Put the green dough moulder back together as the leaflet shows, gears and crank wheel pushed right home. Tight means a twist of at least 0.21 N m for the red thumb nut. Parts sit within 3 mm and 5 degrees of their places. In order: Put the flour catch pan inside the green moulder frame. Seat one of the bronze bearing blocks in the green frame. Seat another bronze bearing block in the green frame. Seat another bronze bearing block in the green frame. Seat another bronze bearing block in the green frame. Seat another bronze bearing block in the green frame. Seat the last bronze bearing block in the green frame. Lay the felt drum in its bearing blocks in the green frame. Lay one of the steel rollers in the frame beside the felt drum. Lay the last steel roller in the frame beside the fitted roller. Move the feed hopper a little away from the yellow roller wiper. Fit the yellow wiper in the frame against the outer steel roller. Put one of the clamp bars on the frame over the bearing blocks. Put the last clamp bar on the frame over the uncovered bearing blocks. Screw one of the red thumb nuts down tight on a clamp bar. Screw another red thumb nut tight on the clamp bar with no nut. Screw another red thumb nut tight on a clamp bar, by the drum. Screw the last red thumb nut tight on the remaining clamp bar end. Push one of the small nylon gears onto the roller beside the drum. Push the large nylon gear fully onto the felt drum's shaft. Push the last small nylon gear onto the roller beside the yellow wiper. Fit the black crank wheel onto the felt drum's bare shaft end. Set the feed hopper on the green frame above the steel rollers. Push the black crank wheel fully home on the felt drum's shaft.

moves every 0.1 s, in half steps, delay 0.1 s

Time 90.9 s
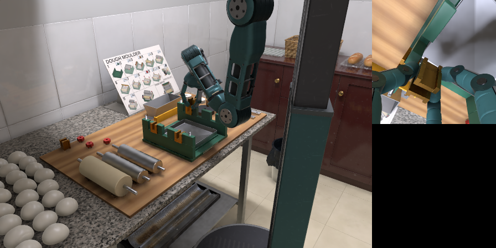C526 R508626550483598513440501420024t500470655i514508653m487507654e541609487

R528504507502510498500
R509502502502504498500
hold
hold
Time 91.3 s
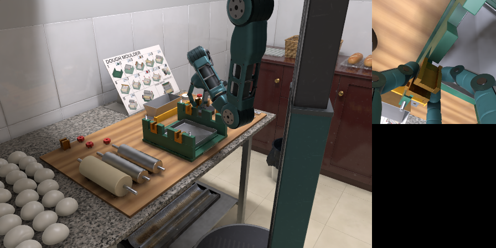C526 R511627551485598515436501423024t500470655i514508653m487507654e542609486

hold
R500500500500498498500
R502502500502496498500
R502504498
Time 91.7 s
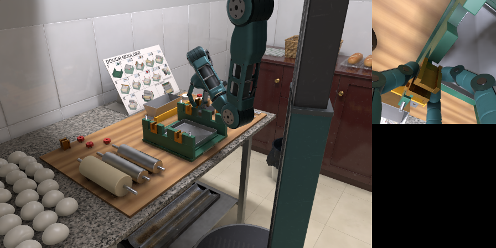C526 R511627551485598514437502422024t500470655i514508653m487507654e542609486

R502506498502498500500
R500510500500498500500
R500510500
R500510500
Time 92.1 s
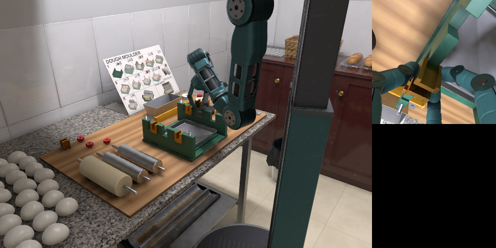C526 R512629551485598515439503421024t500470655i514508653m487507654e543609484

R500510500
R500510498
R500510498
R500510500
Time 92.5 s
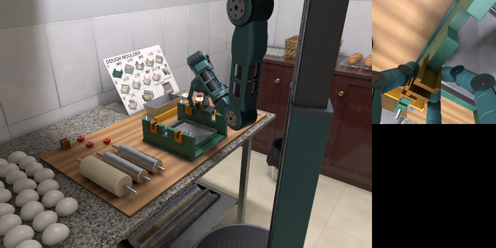C526 R512631550485598515439503421024t500470655i514508653m487507654e544609483

R500510500
R502510500
R502510500
R500508500
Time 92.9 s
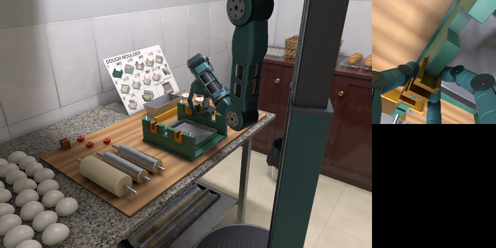C526 R512634551485598515439502421024t500470655i514508653m487507654e544609482

R500508500
R500510500
R500510498
R500510498
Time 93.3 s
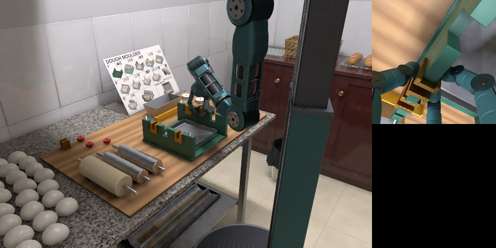C526 R512636551485598515439502421024t500470655i514508653m487507654e545609481

R500508500
R500506500
R502504500
hold
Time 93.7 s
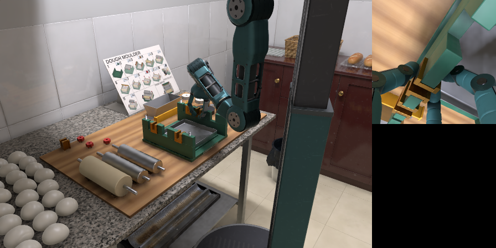C526 R512638550485598515439503421024t500470655i514508653m487507654e546609480

hold
R500502500t500503499i498499500m501499499
R500500500t500501500i499500500m501500500
R500486500t500499500i501501500m499501500
R496470501500502502500i502501500m498501500
R484456499500508508500t500500499i503502500m498501500
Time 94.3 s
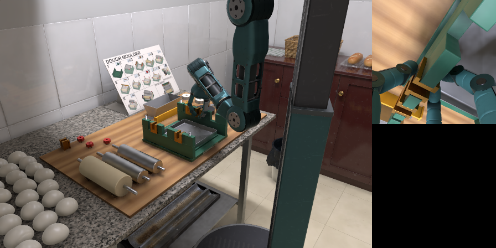C526 R512637550485598515439503421026t500467655i514508653m487508654e546609480

R469452496499514518500t500498500i503502500m497501500
R444458492500524533500t500495498i510506499m490506499
R420468489498532543500t500495497i513508500m485509499
R408482485493540550500t500494497i513508500m485509499
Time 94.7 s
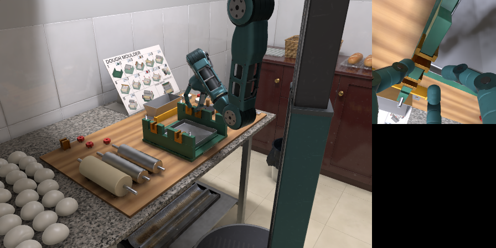C526 R505628550474595517430494428037t500461655i519511653m483510654e542609485

R403486484492544554500t500497499
R403488484490546557500t500502500
R403488484488546555500t500505500
R401488482484546554500t500505500
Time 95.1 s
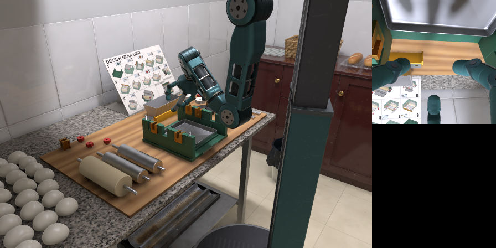C526 R484624547447580526420462454060t500458652i532518653m468518653e540609486

R401486480481548550500t500503500
R402482478479550549500
R404478477474550548500
R406474475472550544500
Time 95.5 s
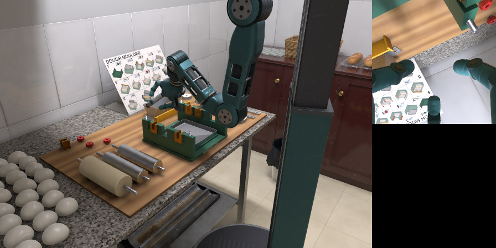C526 R460619542431560542432427493058t500463652i532519653m468519653e534608488

R407472473469550540500
R407470469466552537500
R408470467464552533500
R410468464462554527500
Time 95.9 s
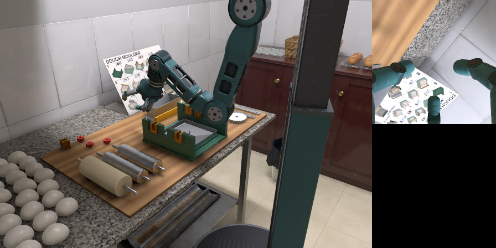C526 R440613537435551556461414533058t500463653i532519653m468519653e520605491

R414466463459556522500
R417464461456556516500
R419462460456554513500
R421458460455554509500
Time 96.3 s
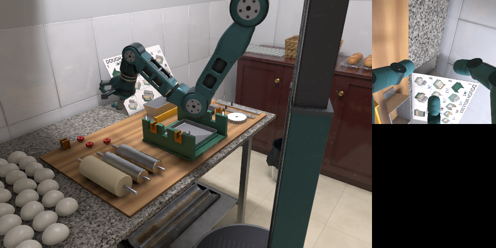C526 R422606529451560563494426567058t500463653i532519653m468519653e499595492

R425454461452554505500
R425452467450552503500
R420454476449550501500
R414458488447550502500
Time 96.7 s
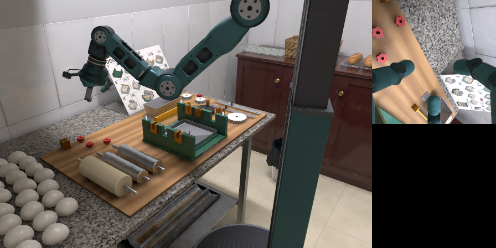C526 R408598522471578556523449583058t500463653i532519653m468519653e483582494

R412464496448548504500
R415472504451546507500
R422476509455542509500
R435480510463536509500
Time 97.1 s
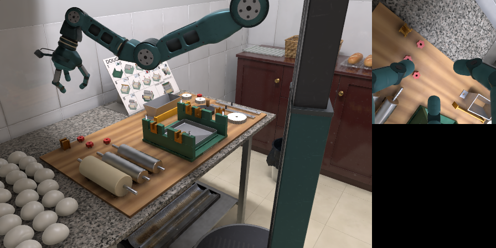C526 R388591519486595528557484580058t500463653i532519653m468519653e466551502

R449486510471528510500
R471494508483516509500
R489498506
R497502505498502502500
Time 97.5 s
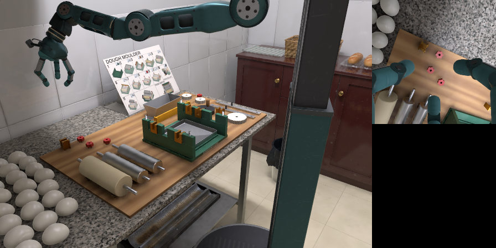C526 R380588519486598514570500571058t500463653i532519653m468519653e463538506

R498502502
hold
hold
hold
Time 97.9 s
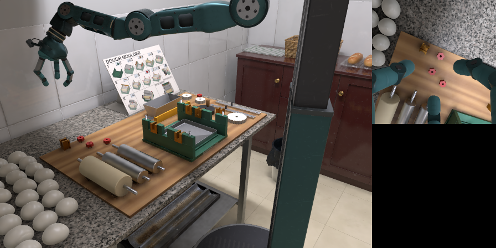C526 R379588520485598513571502570058t500463653i532519653m468519653e464538506

R500502500
R500508500e500510500
R500518500e500522500
R500528500e500532500
R500536500e500538500
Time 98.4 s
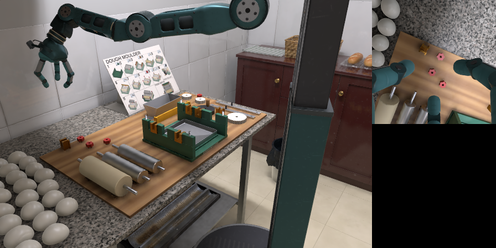C526 R379591520485598513571502570058t500463653i532519653m468519653e464542506

R500546500e500544500
R500556500e502550500
R500558500e502552500
R500554500e500550500
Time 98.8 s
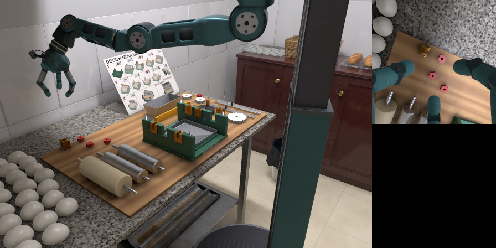C526 R379600520485598513571502570058t500463653i532519653m468519653e464550506

R500548502e500546500
R500544502e500544500
R500542500e500544500
R500544500e500546498
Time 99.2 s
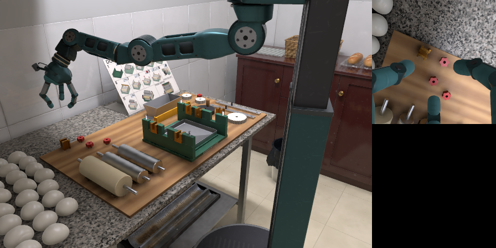C526 R379611520485598513571502570058t500463653i532519653m468519653e464560506

R498544500e500546498
R500544500e500546500
R500542500e500546500
R500546500e500546500
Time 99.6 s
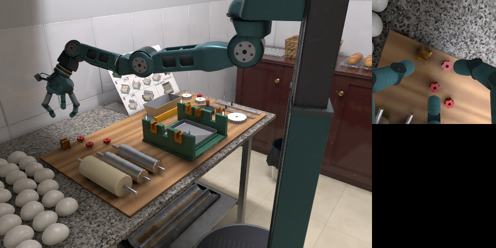C526 R379621520485598513571502570058t500463653i532519653m468519653e464572506

R500548500e500546500
R500546500e500548500
R500546500e500548500
R500546500e500546500
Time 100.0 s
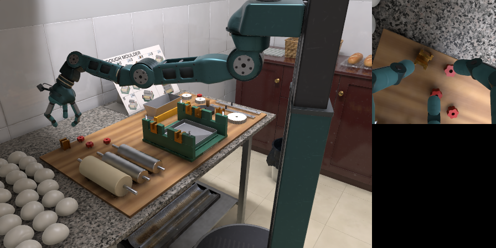C526 R379630520485598513571502570058t500463653i532519653m468519653e464580506

R500546500e500546500
R500540500e500546500
R500532500e500544500
R500522500e502530500
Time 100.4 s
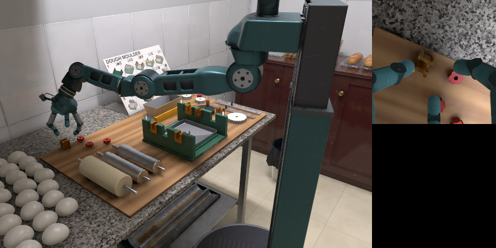C526 R379641520485598513571502570058t500463653i532519653m468519653e464592506

R500512500e500512500
hold
hold
R500502500
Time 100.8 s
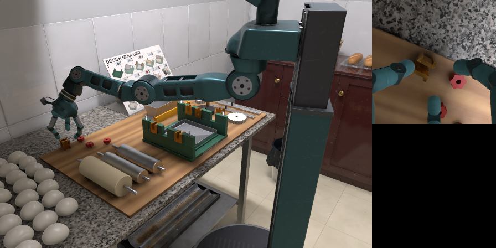C526 R379643520485598513571502570058t500463653i532519653m468519653e464593506

hold
hold
Rt500493500i492495502m508496502
Ri493496502
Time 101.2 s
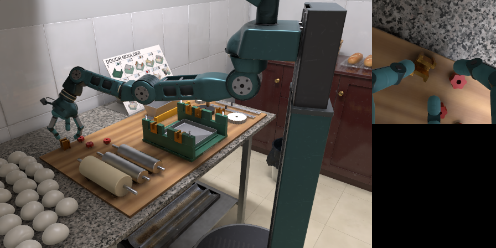C526 R379643520485598513571502570058t500463653i532519653m468519653e464593506

Ri492496502m507496502
Ri490494500m509495500
Ri489494499m511494499
Ri488493497m511493498
